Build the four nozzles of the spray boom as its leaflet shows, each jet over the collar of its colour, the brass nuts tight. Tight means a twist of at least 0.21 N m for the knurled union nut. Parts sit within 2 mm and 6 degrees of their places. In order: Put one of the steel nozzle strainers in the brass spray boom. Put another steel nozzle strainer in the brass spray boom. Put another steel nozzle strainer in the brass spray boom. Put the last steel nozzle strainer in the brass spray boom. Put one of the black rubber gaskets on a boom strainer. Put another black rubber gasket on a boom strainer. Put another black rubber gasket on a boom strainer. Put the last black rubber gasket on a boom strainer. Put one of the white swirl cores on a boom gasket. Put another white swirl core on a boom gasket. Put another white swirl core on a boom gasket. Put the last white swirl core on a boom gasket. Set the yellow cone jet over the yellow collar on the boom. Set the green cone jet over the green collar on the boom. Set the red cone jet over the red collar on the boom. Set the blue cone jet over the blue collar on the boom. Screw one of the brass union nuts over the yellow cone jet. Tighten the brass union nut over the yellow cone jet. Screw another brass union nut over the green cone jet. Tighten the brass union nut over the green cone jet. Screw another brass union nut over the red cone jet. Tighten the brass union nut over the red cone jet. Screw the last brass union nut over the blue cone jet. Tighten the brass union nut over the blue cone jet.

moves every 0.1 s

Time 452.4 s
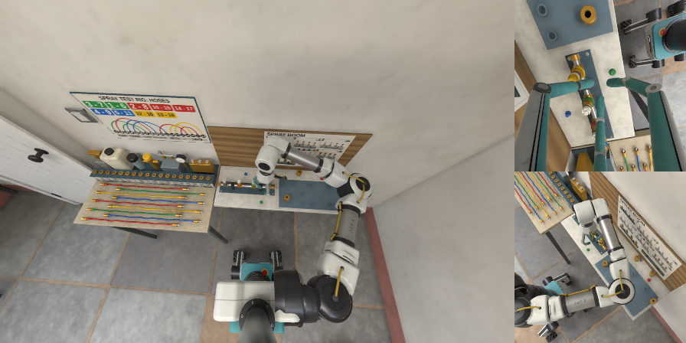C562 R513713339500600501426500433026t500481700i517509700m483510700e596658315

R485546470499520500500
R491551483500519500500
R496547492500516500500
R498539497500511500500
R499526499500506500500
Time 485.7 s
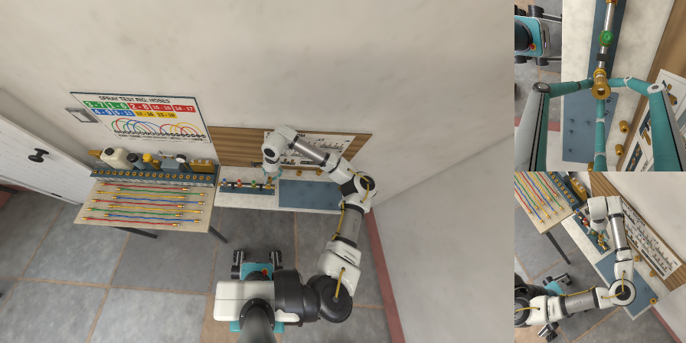C562 R519711351500600500542501591027t500482699i518511699m483511699e598654314

hold
hold
R499501498t500509498
R498503497
R498508497
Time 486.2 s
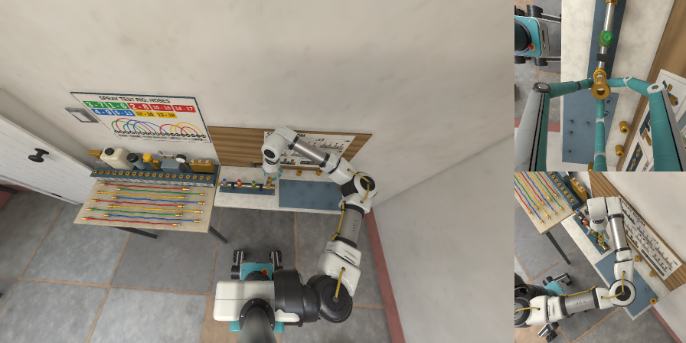C562 R519711351500600500542500591027t500481699i517510699m482510699e598654314

R499510498
R499511499
R499510499
R499509499
R499508498
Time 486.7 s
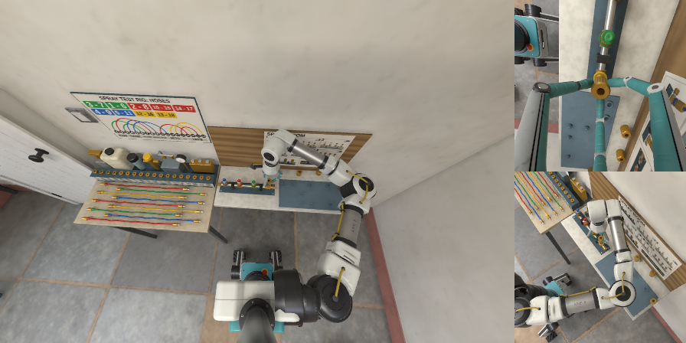C562 R519716351500600500542500591027t500481699i517510699m482510699e599657314

R499508498
R499508499
R499507499
R499506499
R499505499
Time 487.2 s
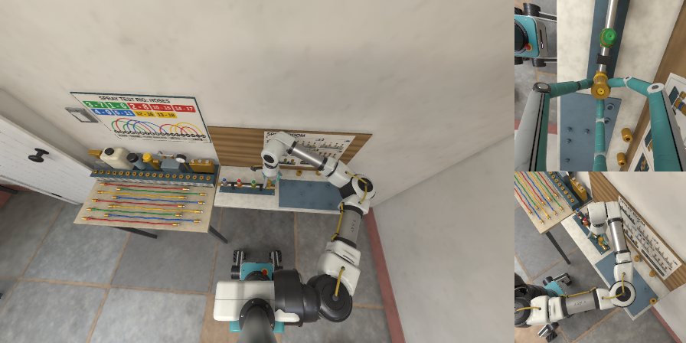C562 R519720350500600500542500591027t500481699i517510699m482510699e599658314

R499504499
hold
hold
R499500499500523500500t500512496i484490494m517490493
R499500499499546500500t500515495i481488492m520488492e501499500
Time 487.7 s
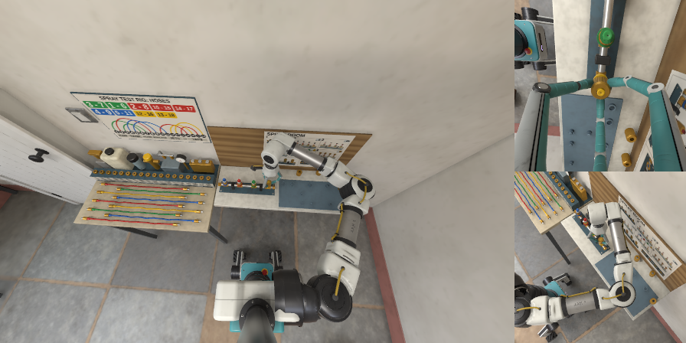C562 R519721351500600500547500588026t500481699i518510699m483510699e599659314

R499500499499564500500i479489492
R499499499500569500500m519487492
R499499499500571500500
R499499498500571500500
R499499499500572500500
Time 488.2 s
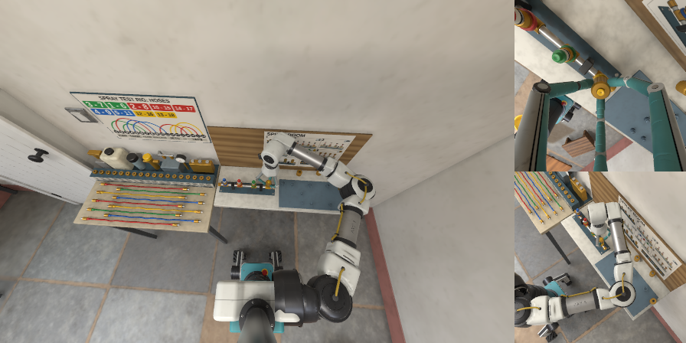C562 R518721350499600500600501502026t500481699i518509699m484510699e599659313

R499499498500572500500
R499499498500572500500
R499499498500571500500
R499499498499571500500
R499499498499571500500i478491492m518487492
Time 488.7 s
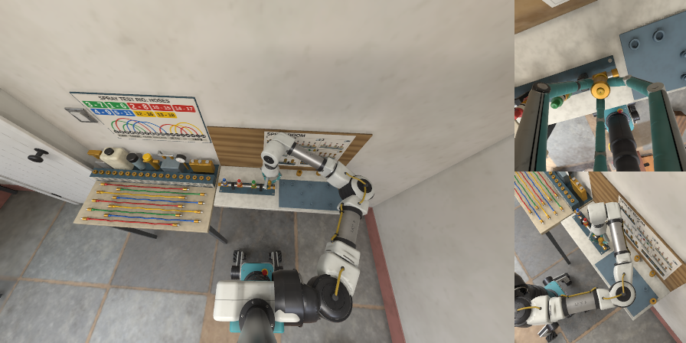C562 R519721350500600500553501415026t500481699i518509699m484510699e599660313

R499499498499572500500
R499499498500572500500
R499499498500572499500
R499499498500571499500e500501500
R499499498499571500500
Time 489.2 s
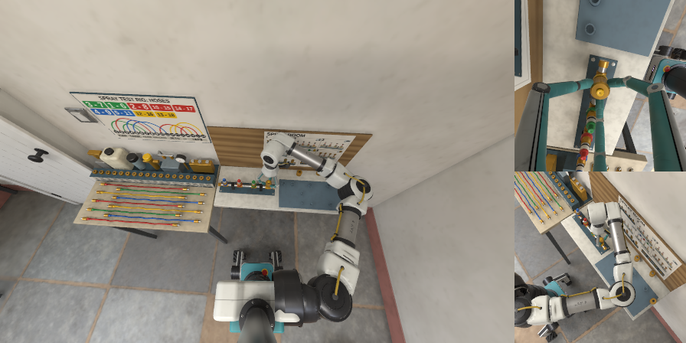C562 R519721350500600500464500407026t500481699i517509699m483509699e598661314

R499499498500571500500
R499499498500572500500
R498499498500572500500t500516495i481490493m521488492
R498499498500572500500
R498499498500568500500
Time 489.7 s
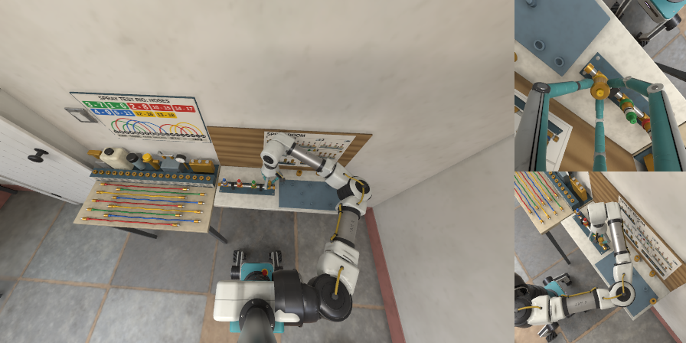C562 R519721350500600500401500483026t500481699i516510699m482509699e598663314

R499499498500549500500
hold
hold
Ri482488492m521488492
hold
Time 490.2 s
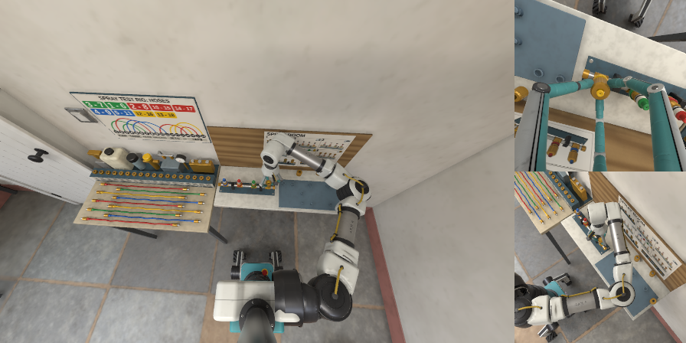C562 R519721350500600500404500526028t500481699i517510699m481510700e598664314

hold
Rt500508498i491494497m511494497
Rt500501500i500500501m500500501
Rt500499500i501501500m499500500
Rt500498500i501501500m499500500
R498499499500500500500i502501499m499501499
Rt500498500i502501500m499501500
Rt500498500i502501500m498501499
Rm499501500
Rt500498500i502501500
Rt500498500m500501500
R499499500500496500500t500498500i502500501m500501500
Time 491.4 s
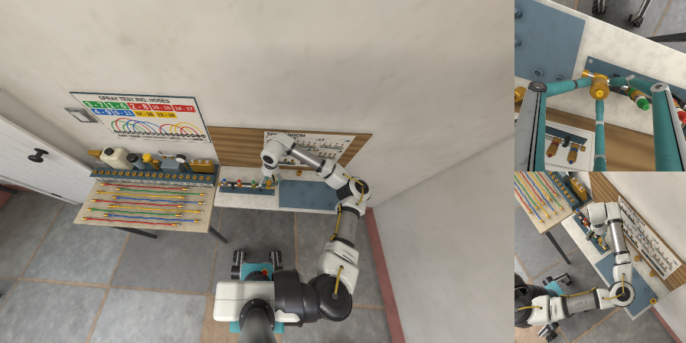C562 R518721350500600500403500526037t500475699i521513699m478512699e598664314

R499500500500490500500
R499500500500475500500
R499500500500457500500
R500499499500442500500
R500499499500434500500
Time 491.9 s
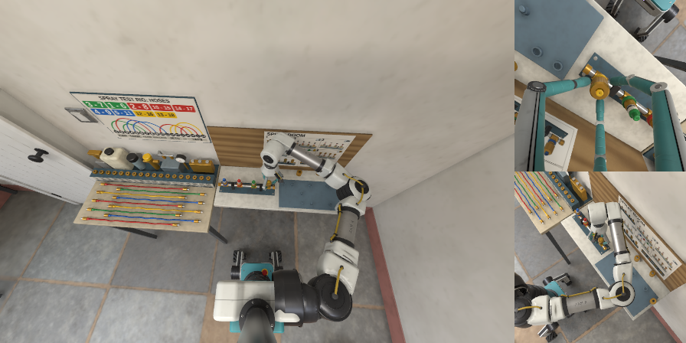C562 R518721350500600500400500494038t500474699i522513700m478513699e598663314

R499499499500431500500e503494499
R499499499500430500500
R499499499500430500500
R499499499501430500500
R499499499501430500500
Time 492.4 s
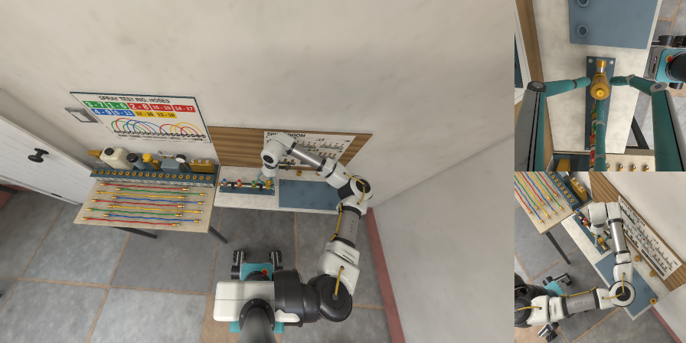C562 R519721350500600500460500408038t500474699i522513700m478513699e598661314

R499498499501430500500
R499498499500430500500
R499499499500430500500
R499499499500430500500
R499499499500430500500
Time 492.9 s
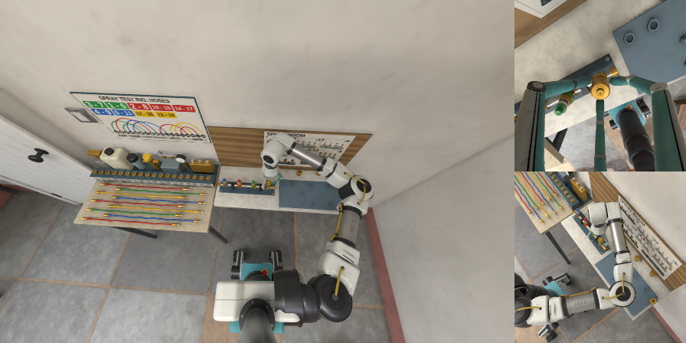C562 R518721350500600500548500412038t500474699i522513700m478513699e598660314

R499499499500430500500
R499499499500430500500
R499499499500430500500
R499499498501430500500
R499499498501430500500
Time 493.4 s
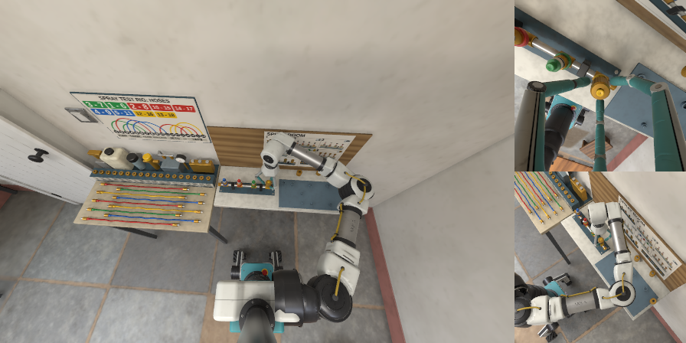C562 R519721350500600500600500494038t500474699i522513700m478513699e598660314

R499499499500430500500
R499499499500430500500
R499499500500430500500e502496499
R499499499500430500500
R499498499500430500500
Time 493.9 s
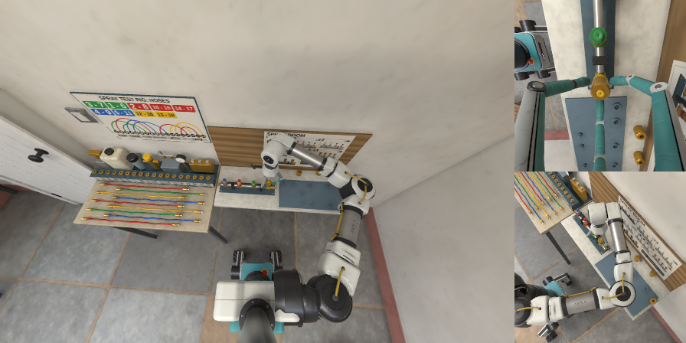C562 R518721350500600500550500587038t500474699i522513700m478513699e599658314

R499499499500430500500
R499499499500430500500
R499499499500430500500
R499499499500430500500
R499499499500442500500
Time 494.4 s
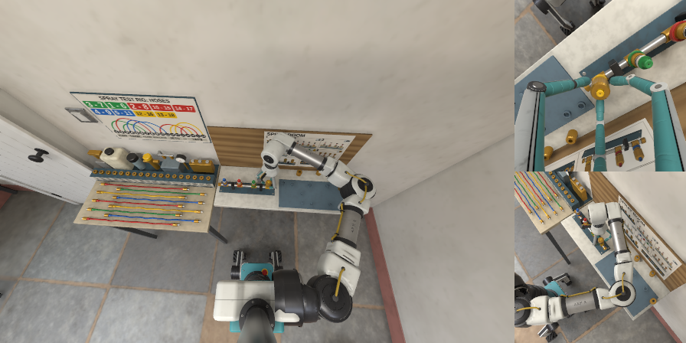C562 R518721350500600500462500593038t500474699i522513700m478513699e599658314

R499499499500463500500
hold
hold
Rt500504500i495497500m504498500
hold
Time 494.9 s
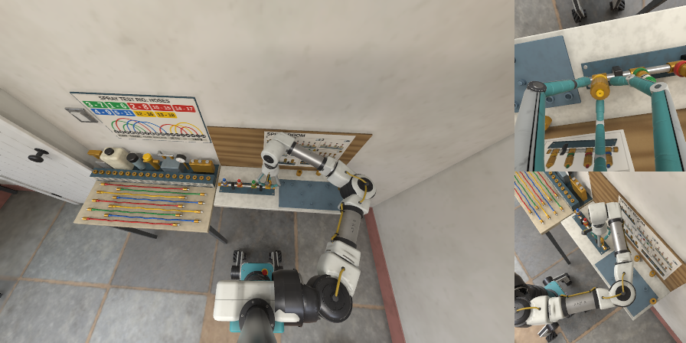C562 R518721350500600499427500569038t500475699i522513700m478512699e599658314

Rt500504500i495497500
Rt500504500i495497500m504498500
Rt500504500i499500499m499500500
Rt500503499i495497498m504498499
Rt500509497i487492495m513493496
Rt500515495i479488492m521488493
Rt500515495i478487492m521488492
Rt500515495m520489492
Rt500510497i485491495m514493495
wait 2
R499498499500523499500
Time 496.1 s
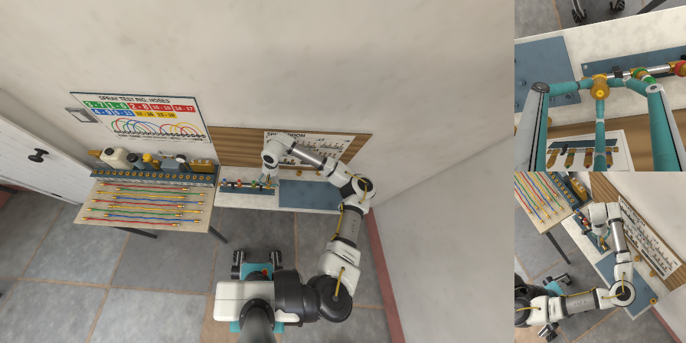C562 R518721350500600499428500570027t500481699i516509699m482510699e599658314

R499498499500546499500
R499499499500563500500
R499499499501569500500
R499499499500571500500i484493494m513490495e502500499
R499498499500572500500
